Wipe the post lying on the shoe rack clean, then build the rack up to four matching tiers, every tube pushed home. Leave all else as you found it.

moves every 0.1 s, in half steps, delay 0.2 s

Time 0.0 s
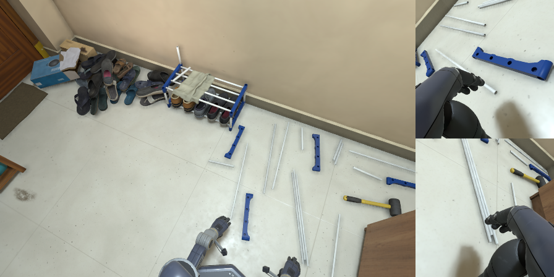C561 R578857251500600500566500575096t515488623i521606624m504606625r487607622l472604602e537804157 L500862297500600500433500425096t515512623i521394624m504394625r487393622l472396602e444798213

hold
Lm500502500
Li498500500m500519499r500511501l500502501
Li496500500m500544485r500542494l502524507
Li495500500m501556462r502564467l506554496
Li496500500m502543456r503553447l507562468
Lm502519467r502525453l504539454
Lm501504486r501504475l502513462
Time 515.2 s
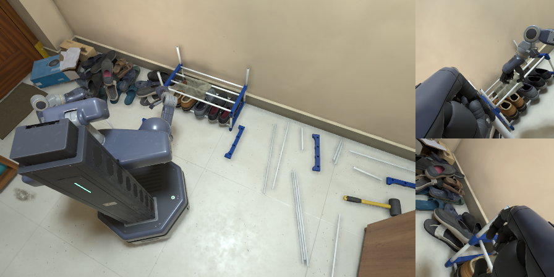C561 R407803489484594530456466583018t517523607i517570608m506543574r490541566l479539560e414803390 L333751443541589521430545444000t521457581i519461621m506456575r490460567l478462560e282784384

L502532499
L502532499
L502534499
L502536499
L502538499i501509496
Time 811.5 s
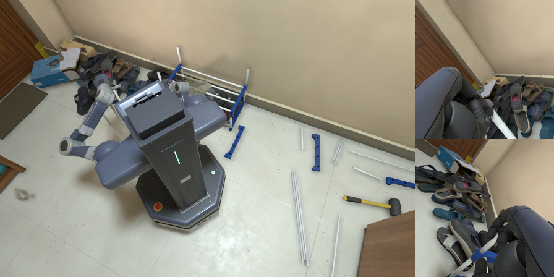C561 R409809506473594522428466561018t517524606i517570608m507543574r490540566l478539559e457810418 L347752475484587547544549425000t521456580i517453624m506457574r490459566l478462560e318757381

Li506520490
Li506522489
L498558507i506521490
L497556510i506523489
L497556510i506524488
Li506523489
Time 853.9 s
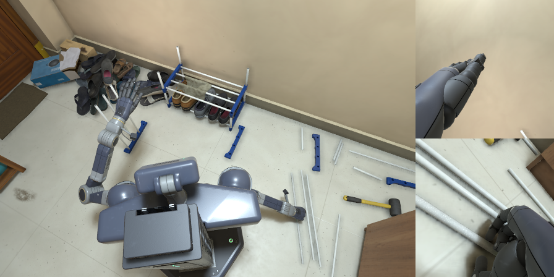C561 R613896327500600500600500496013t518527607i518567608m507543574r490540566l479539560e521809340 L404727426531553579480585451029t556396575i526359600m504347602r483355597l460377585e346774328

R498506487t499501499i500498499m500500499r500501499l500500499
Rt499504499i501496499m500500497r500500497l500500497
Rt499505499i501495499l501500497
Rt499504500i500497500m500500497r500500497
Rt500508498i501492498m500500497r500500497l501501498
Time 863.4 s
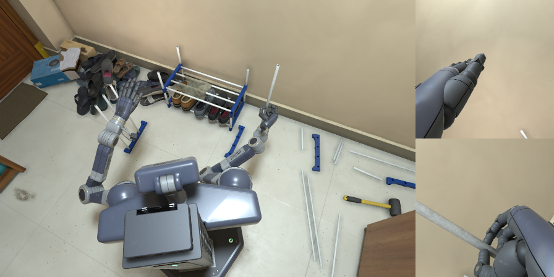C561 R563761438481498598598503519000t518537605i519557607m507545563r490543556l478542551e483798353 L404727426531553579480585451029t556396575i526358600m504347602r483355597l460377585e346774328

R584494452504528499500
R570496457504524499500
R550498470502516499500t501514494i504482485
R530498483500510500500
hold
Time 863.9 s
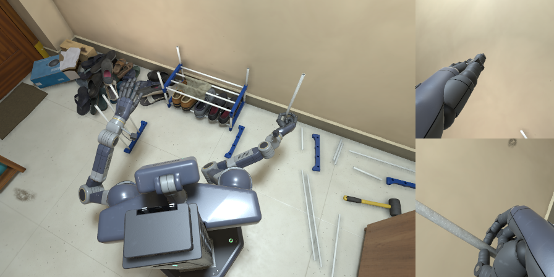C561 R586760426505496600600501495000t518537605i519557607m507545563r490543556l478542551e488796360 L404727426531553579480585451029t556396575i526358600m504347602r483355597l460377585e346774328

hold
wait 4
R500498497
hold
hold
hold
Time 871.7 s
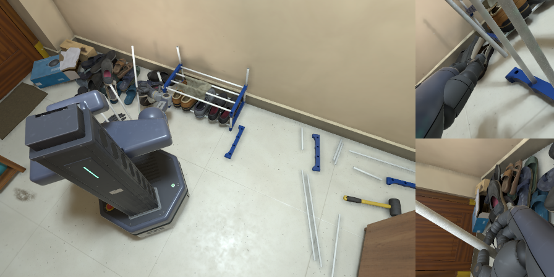C561 R358813519403476490482536591000t518536605i519557606m507545563r490543556l478542551e395797426 L315868474521594526441533426029t556396575i527358599m504347602r483355597l460377585e289801372

R501530504
R502536506
R502538506
R501536504
R501532504
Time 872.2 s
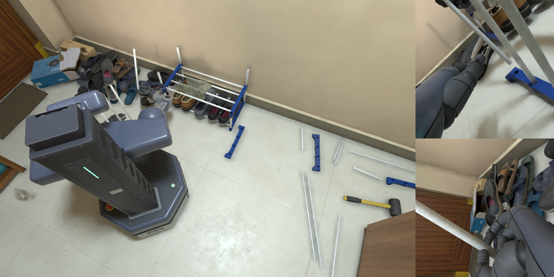C561 R358820520404476490481536591000t518536605i519557606m507545563r490543556l478542551e397797430 L315868474521594526441533426029t556396575i527358599m504347602r483355597l460377585e289801372

R501524504
R501512502
hold
hold
R499502498
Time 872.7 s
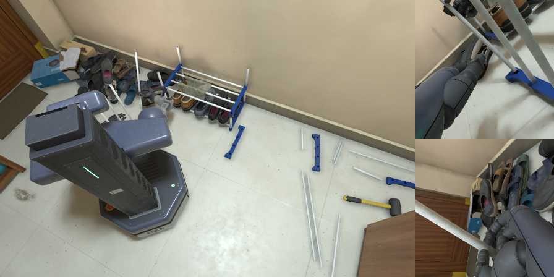C561 R358827521403476490482536591000t518536605i519557606m507545563r490543556l478542551e401795435 L315868474521594526441533426029t556396575i527358599m504347602r483355597l460377585e289801372

R500504500
R500506500
R500506500
hold
hold
R501498502
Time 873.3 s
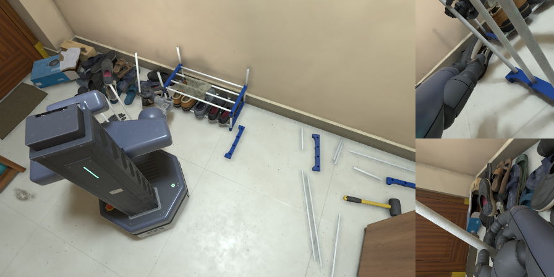C561 R358829521403476490482536591000t518536605i519557606m507545563r490543556l478542551e402795435 L315868474521594526441533426029t556396575i527358599m504347602r483355597l460377585e289801372

R502500503
R504500505
R500498500503500498500
R491490472515500494500
R480480440527500492500
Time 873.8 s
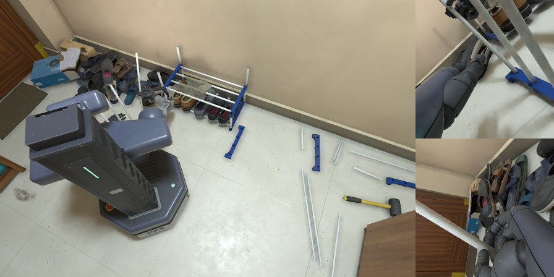C561 R358829522403476490482536591000t518536605i519557606m507545563r490543556l478542551e403794437 L315868474521594526441533426029t556396575i527358599m504347602r483355597l460377585e289801372

R474474422533500490500
R474476417537500489500e472530406
R474484417536500491500
R476490423533500490500
R484494449521500494500
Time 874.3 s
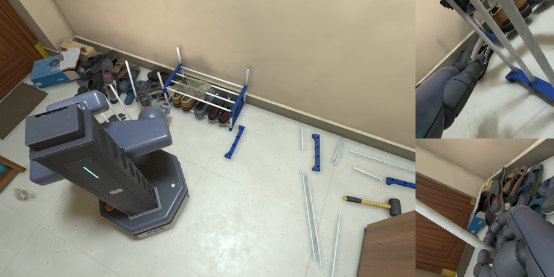C561 R353825507402488486484515598000t518536605i519557606m507545563r490543556l478542551e395801418 L315868474521594526441533426029t556396575i527358599m504347602r483355597l460377585e289801372

R493498478509500498500
R498500494 Li500498497
R499500498501498502500
R499500498
R500502497
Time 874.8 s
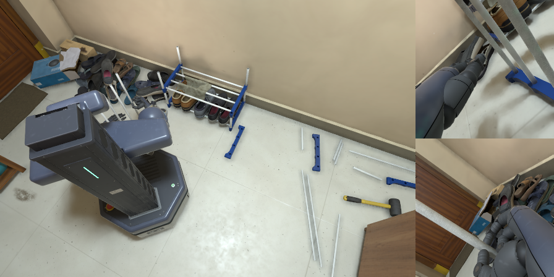C561 R349824496401495485485499599000t518536605i519557606m507545563r490543556l478542551e396805405 L315868474521594526441533426029t556396575i527358599m504347602r483355597l460377585e289801372

Li500498497
R500500500
hold
hold
Rt501511495i503486489 L497484502500502500500
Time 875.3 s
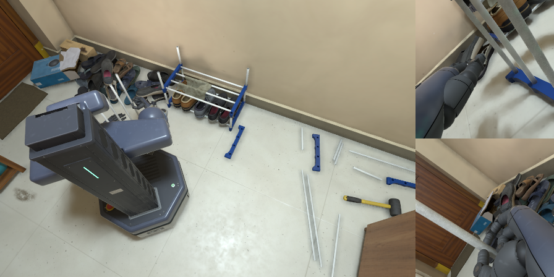C561 R349824495401495484484499599000t518536605i519557606m507545563r490543556l478542551e396805405 L315868474521594526441533426029t556396575i526359600m504347602r483355597l460377585e289801372

Rt500504499i501495497 L492464503502506499500
Rt500499500i500501500 L485440506500510497500e466478505
Rt500498500i500502500 L480418510500512497500e454470509
Rt500497501i500503500 L477404513502514496500e454466512
Rt500496501i500504500 L476400511502516496500e458464517
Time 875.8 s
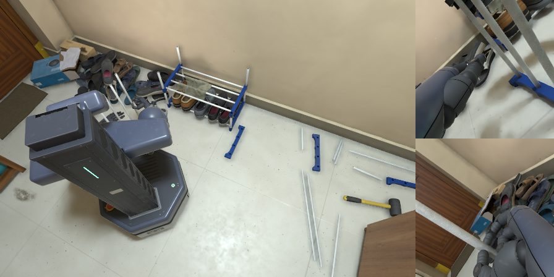C561 R349824495401495484484499599002t518535606i519557607m507545563r490543556l478542551e396805406 L314861475523594526438534429029t556396575i526359600m504347602r483355597l460377585e286799372

R503498500t498489500i498512500m500499505r500500503l501498502 L474398512502516496500e460460520
R507498500t499491501i498510501m500498507r500499504l500499503 L474398512502516496500e464458525
R518500501t499493501m500499508r500498507l501498506 L477398513502516496500e466456528
R531500504t499498500m500500506r500499504l500499503 L480398513503516498500e467454530
R542502506i500501500m500500505r500501504l501498503 L490400513502516496500e473456531
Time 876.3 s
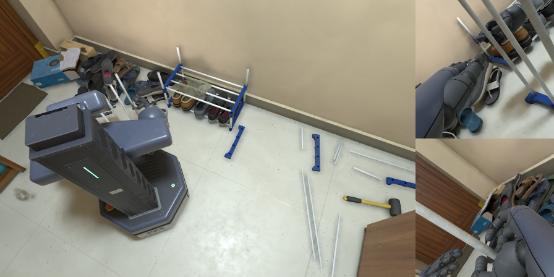C561 R350824495401495484484499599017t517525607i518568607m507544567r490542558l478541552e396805406 L307834478529593524430538439029t556396575i526359600m504347602r483355597l460377585e274789377

R550500507t500500499r500500502l500499503 L504404512502516496500e478456534
R549498508504500495500r500500502 L521406511502514496500
R543494507507500490500 L538406511502514496500
R534488505511500482500r500499501l500500501 L548410511500514497500
R525484503516498475500r500499501 L551410511502514499500e495458539
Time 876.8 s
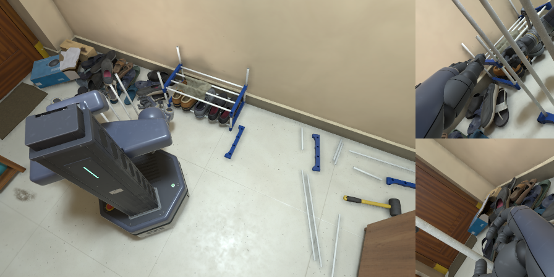C561 R361825497401497484484498599019t517523606i517571607m507543574r490541564l478539558e399805409 L306807482536591521423541451029t556396575i526359600m504347602r483355597l460377585e267777385

R520482503518498471500 L553410510503514498500e496456541
R517482502517498470500r500500501 L551410511502514496500e503458543
R514482502519498468500 L551410511502514496500e508456547
R517480502520500470500 L551410511502514496500e511454547
R517480502520498470500 L553416510502514496500e515456546
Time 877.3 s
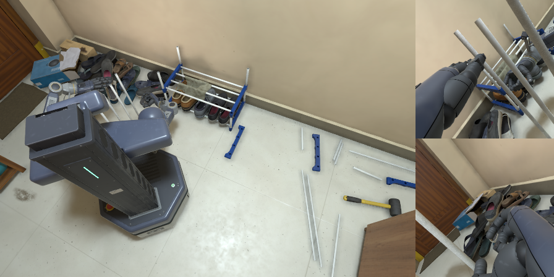C561 R368822498404522484481489598019t517523606i517571607m507543574r490540565l478539559e402806408 L320782485540590517418544463029t556396575i526359600m504347602r483355597l460377585e266766396

R514482502520498470500 L554426512502512496500
R514482502520498470500 L552450513502508499500
R513482500519498468500 L555476513502506499500
R516482501519498468500 L558502517
R516482501520498470500 L559516518e524506522
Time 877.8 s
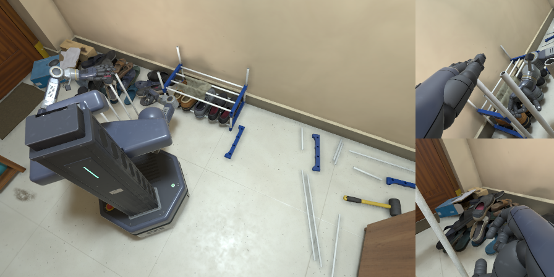C561 R373818500415552490475477594019t517523606i517571607m507543574r490541566l478539559e403807408 L335761488545589513416547473029t556396575i526359600m504347602r483355597l460377585e270754408

R514482502518498471500 L558522517e523504520
R513482500518500471500 L558522517e526506521
R513482500520500470500 L556522515e527506522
R513484500519498468500 L552520513
R513484500519498468500 L538512511
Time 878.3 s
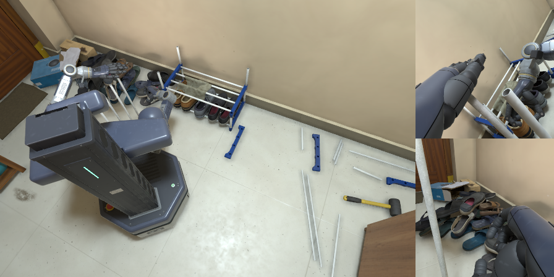C561 R378815500434575500465469589019t517523606i517571607m507543574r490541566l478539559e405807407 L351765493545588513415547475029t556396575i526359600m504347602r483355597l460377585e278755415

R513484500520498470500 L525508506
R513484500520498470500 L511504502
R513484500519498468500
R512486499518498471500
R510488500518498474500
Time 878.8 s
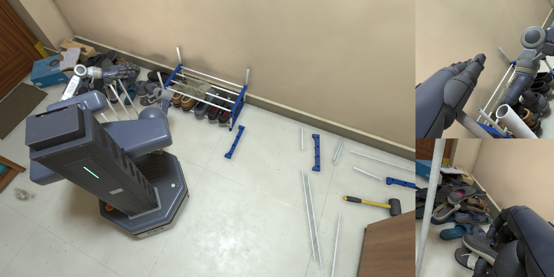C561 R382811501459590515454465582019t517523606i517571607m507543574r490541566l478539559e406808406 L360769496545588513415547474029t556396575i526359600m504347602r483355597l460377585e282756419

R508490501513500480500e496500495
R504492499508500487500
R502496499504500492500
L502498499
hold
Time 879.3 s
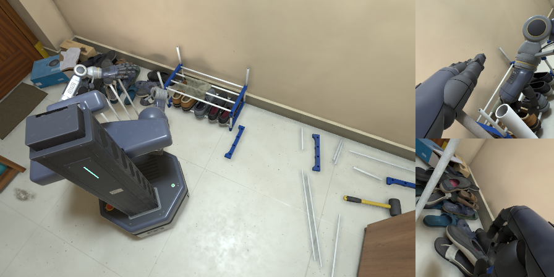C561 R385808502479594527446466577019t517523606i517571607m507543574r490541566l478539559e406809405 L360769496545588513416547474029t556396575i526359600m504347602r483355597l460377585e282756419

hold
L499506496
L497512492
L498516494
L500516497
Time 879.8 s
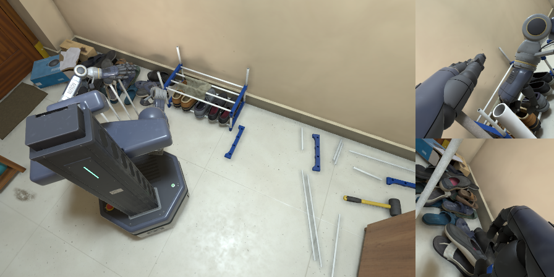C561 R386808502480594528445466576019t517523606i517571607m507543574r490541566l478539559e406809405 L360770495545588513416547474029t556396575i526359600m504347602r483355597l460377585e282757418

L502516499
L502518499
L503526500
L503532500
L502536499
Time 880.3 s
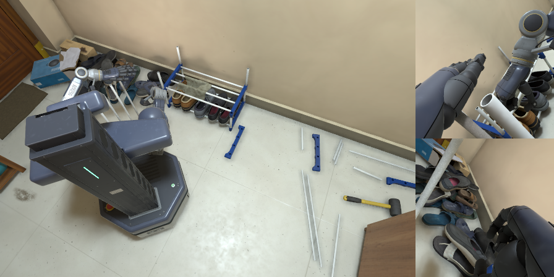C561 R386808502480594528445466576019t517523606i517571607m507543574r490541566l478539559e406808405 L360772495545588514416547475029t556396575i526359600m504347602r483355597l460377585e282759417

L503540498
L502542499
L503540500
L500546500e504518495
L500552500
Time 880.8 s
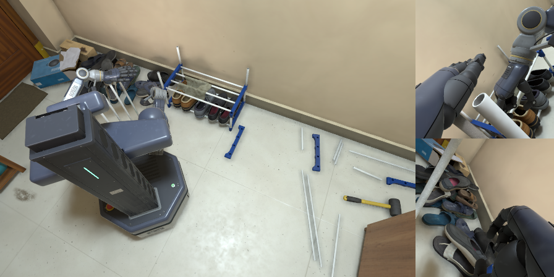C561 R386808502480594528445466576019t517523606i517571607m507543574r490541566l478539559e406808405 L361773495544588515415547475029t556396575i526359600m504347602r483355597l460377585e283760417

L501554502
hold
L500556500
L500558500
hold
L501558502
hold
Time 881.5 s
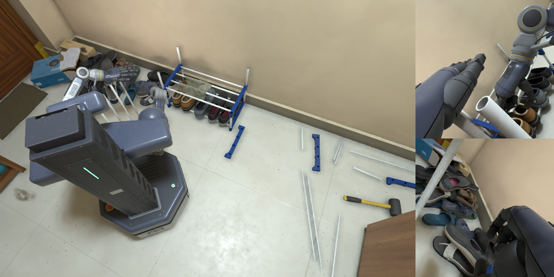C561 R386808502480594528445466576019t517523606i517571607m507543574r490541566l478539559e406808404 L361773495543589516414545475029t556396575i526359600m504347602r483355597l460377585e282758418

hold
hold
L496562498
L493564498
L494566499
L498568501
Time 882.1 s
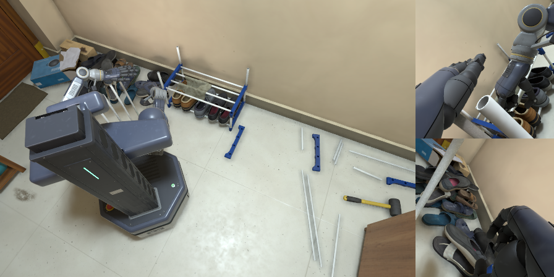C561 R386808502480594528445466576019t517523606i517571607m507543574r490541566l478539559e406808404 L360773496543589516414545475029t556396575i526359600m504347602r483355597l460377585e283758418

L500570500
L500572500
L500504503500500500500
hold
hold
hold
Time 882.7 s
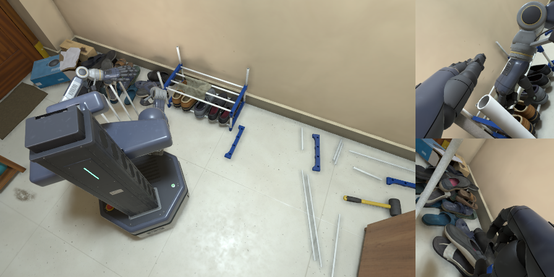C561 R386808502480594528445466576019t517523606i517571607m507543574r490541566l478539559e406808404 L359773496538591516412541475029t556396575i526358600m504347602r483355597l460377585e282756418

hold
L499514496496500491500
L498522491493500488500
L500532493e500522490
L502544496e501520492
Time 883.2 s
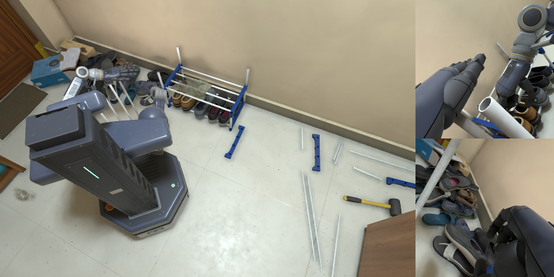C561 R386808502480594528445466576019t517523606i517571607m507543574r490541566l478539559e406808405 L360773496543589515415546475029t556396575i526358599m504347602r483355597l460377585e283759418

L502550499
L502558499
L502562499
L502566499
L502566499i500498497
